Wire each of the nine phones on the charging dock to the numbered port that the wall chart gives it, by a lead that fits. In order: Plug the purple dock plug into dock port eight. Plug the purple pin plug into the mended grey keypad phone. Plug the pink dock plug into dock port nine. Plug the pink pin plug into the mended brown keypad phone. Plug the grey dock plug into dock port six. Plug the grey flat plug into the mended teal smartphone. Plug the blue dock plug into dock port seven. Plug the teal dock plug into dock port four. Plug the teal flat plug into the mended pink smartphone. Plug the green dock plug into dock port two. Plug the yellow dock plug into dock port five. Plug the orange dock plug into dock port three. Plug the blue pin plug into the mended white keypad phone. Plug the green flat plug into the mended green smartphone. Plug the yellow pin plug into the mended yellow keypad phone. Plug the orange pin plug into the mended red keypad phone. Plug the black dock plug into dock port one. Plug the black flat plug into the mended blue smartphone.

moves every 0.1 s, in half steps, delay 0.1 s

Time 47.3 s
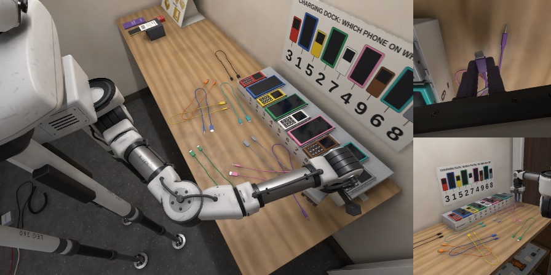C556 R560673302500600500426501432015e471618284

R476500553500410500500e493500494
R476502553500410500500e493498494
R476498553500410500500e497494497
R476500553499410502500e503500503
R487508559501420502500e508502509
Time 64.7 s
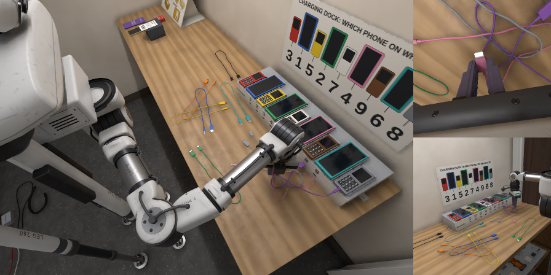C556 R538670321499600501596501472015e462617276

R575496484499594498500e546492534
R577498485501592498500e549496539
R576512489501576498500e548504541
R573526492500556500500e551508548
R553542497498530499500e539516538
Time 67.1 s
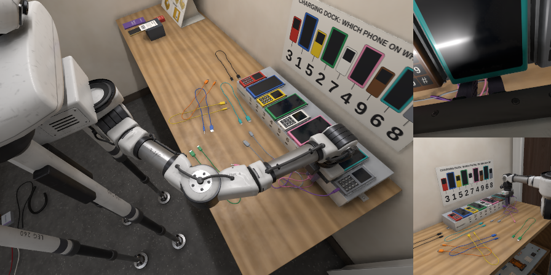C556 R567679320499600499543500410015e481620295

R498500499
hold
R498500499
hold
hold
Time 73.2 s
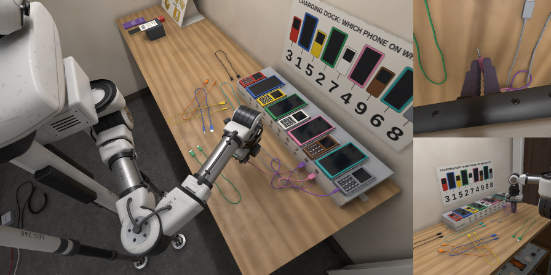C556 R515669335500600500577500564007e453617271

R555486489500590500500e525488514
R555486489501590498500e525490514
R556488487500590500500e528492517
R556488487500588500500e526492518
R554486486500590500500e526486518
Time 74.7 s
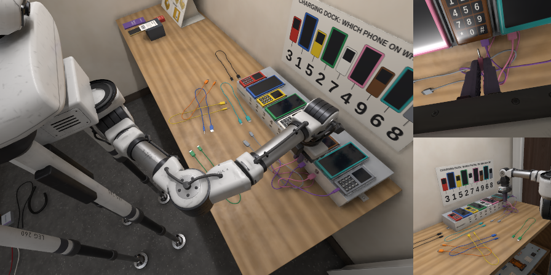C556 R556666331500600500542500409007e477613289

hold
hold
R506502502
R511502505
R516502509
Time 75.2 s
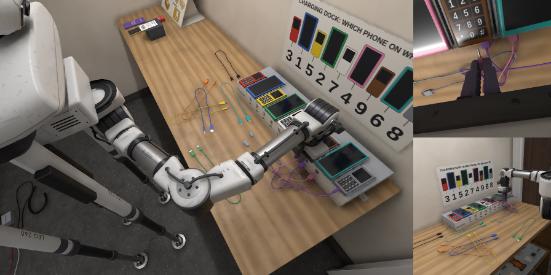C556 R557666331501600500542500409007e477613289

R516500509
R522500511
R526500512
R521500508
hold
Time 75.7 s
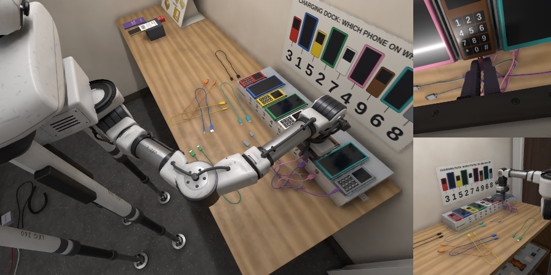C556 R561666334499600500543500410007e481614293

R502500501
R498500499
R497500497
Re495492494
hold
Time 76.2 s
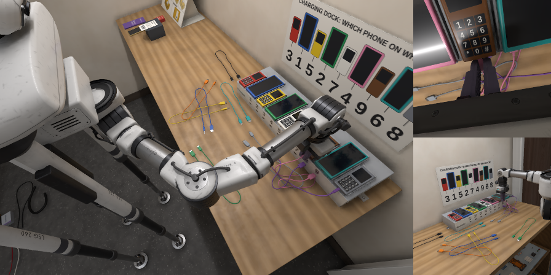C556 R561666334501600500542500409007e480614293

hold
hold
hold
R498500499499498502512
hold
hold
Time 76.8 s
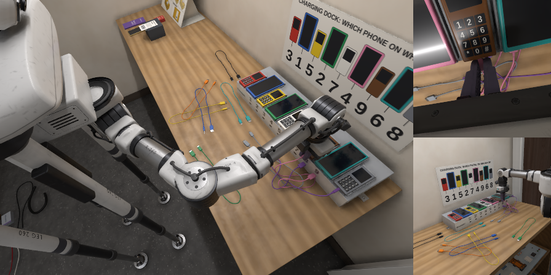C556 R561666334501600500543500410007e480613293

hold
R500500500
hold
R496488499500500500508
R488468499
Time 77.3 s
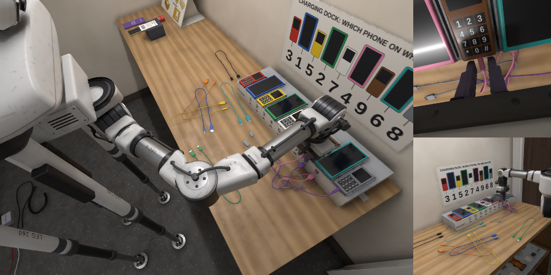C556 R561666333500600500543500410019e480613293

R471460506500492500500
R449474525500476500500
R434496539500454500500e473496471
R431512544500432500500
R433518545500418500500
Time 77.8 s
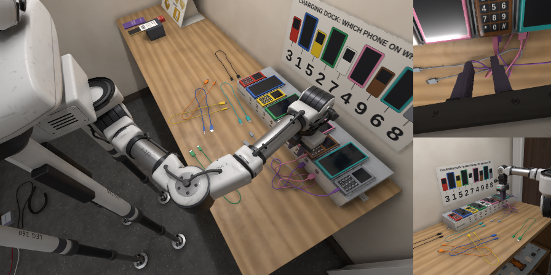C556 R550661339501600500562499422027e475611287

R433520545501412502500e484516483
R433522543499412502500e486512485
R434522541500412500500e487508486
R433524543500414500500
R435520544499414502500
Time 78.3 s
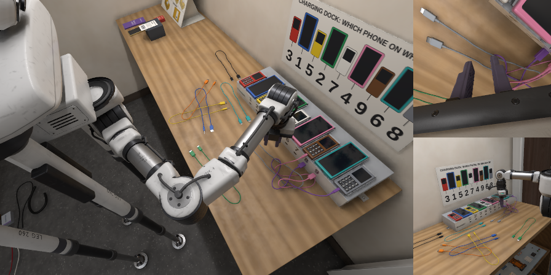C556 R535666349501600500598499480027e472614284

R433524543499414502500
R433530545499418502500e497516497
R444536536502436501500e496516499
R466542523502462501500e498516499
R485536510500484500500
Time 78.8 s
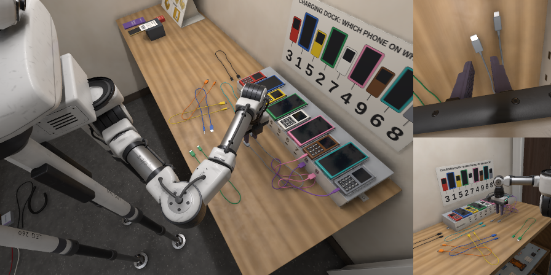C556 R519672359500600500588500548027e471618283

R494518505
R498502501
hold
hold
R504514501500498500500
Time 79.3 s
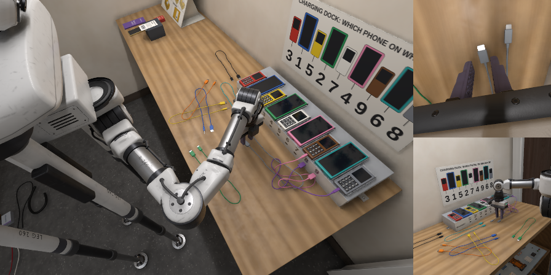C556 R516677361500600500584500554027e471619283

R503526503
R503532503500498500500
R502530501
R500522500
R500512500
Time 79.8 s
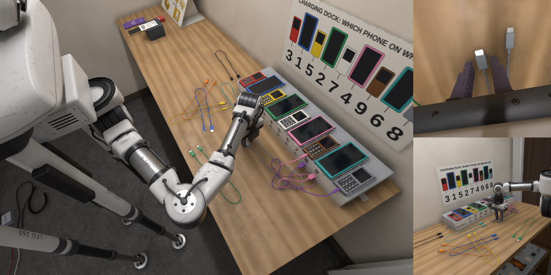C556 R517683361500600500583500555027e471623284

hold
hold
R500500500500500500473
hold
hold
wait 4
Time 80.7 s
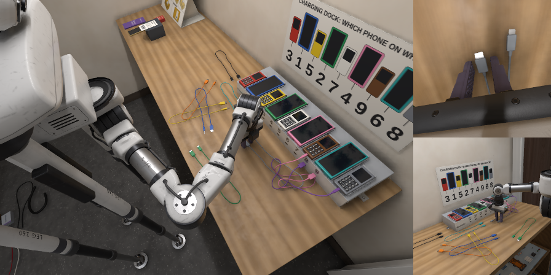C556 R517684361500600500583500555022e471623284

hold
hold
hold
R501472498500506500500
R503444497500518500500
R515436492500546500500e502470499
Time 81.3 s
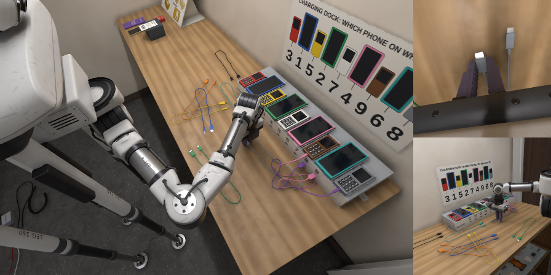C556 R517681361500600500585500553015e471623284

R527450485499576502500e502474499
R540470478499592502500e504482501
R547486474500596500500e507494506
R550496473500596500500e507500506
R550498473500596500500e507498506
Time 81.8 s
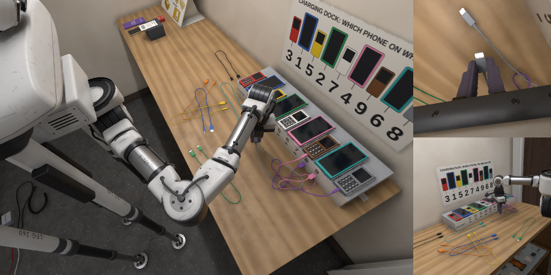C556 R526672356500600500599500486015e472618284

R550502473500596500500e507498506
R551504475498594499500
R557514481498590499500
R563524491500582500500
R558532502501552498500
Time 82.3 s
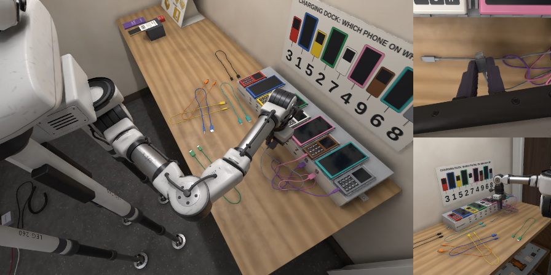C556 R539673350499600499557500418015e475618287

R545532511501522498500
R524522509e517502520
hold
hold
hold
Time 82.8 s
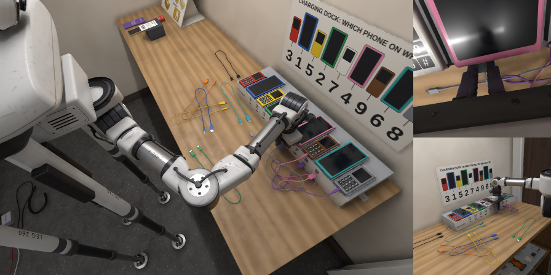C556 R547679352500600500543500410015e479621292

hold
R508500502
R513500506
R516500509
R516500509
R518500509
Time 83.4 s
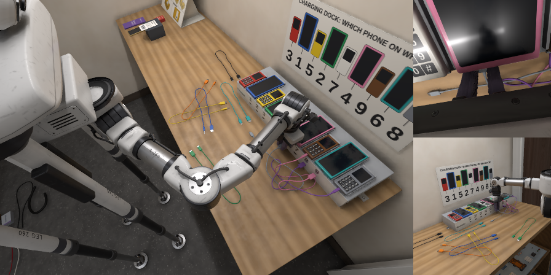C556 R549679353500600500543500410015e481621294

R520500510
R519500507501500496500
R511500505
R504500501
R498500499
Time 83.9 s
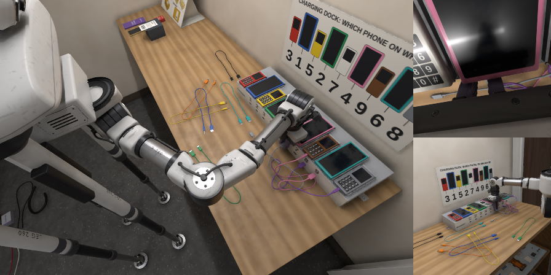C556 R551679354498600499543500410015e483621296

hold
R498500499
hold
hold
R498500499500500500512
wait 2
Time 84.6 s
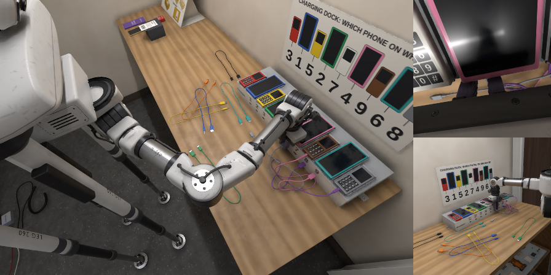C556 R551679354501600500543500410015e482621295

hold
hold
hold
R496488499
R488466497
R476458505500486500500
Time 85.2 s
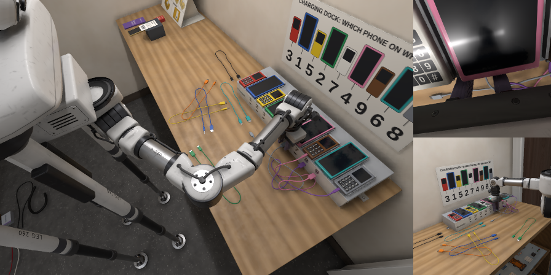C556 R551678354500600500543500410027e482621295

R461468520500464500500e491480487
R451484532499440502496e493484490
R448494535499424502500e494492492
R453498534500416500500e495500494
R453500532500412500500e495500494
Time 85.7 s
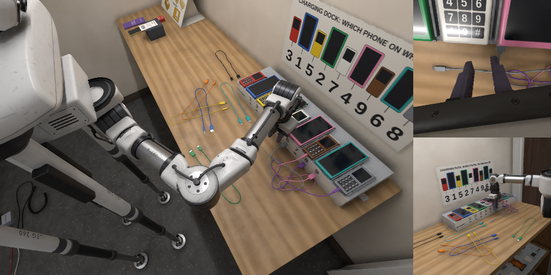C556 R541672359500600500573500431023e480617292

R453500532500412500500e500500500
R455500535500412500500
R455502535500414500500
R453506534500414500500e501502502
R458518529499426502500e501504502
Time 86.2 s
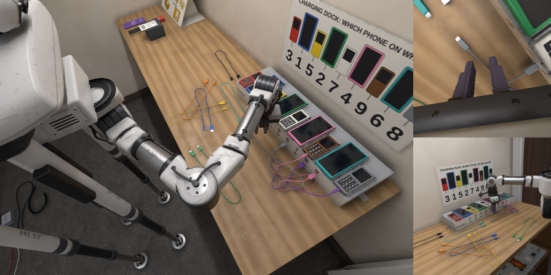C556 R529672367501600500600499502023e479618292

R471530521499448502500e501512502
R486532511500472500500e501512502
R494518505
hold
hold
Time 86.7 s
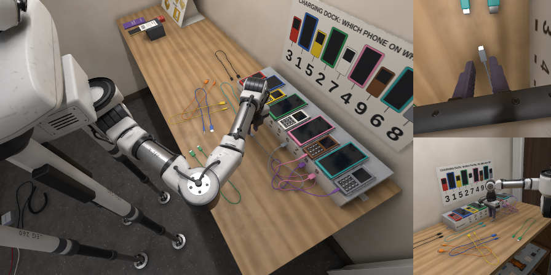C556 R523677372500600500591500541023e480620292

hold
R504514501
R506526502500498500500
R504532501
R502530501500498500500
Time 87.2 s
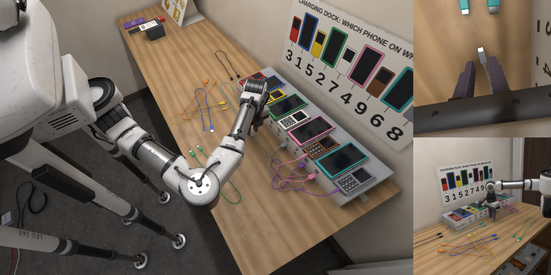C556 R523680372500600500591500541023e480621293

R500522500
R500512500
R500504500
hold
hold
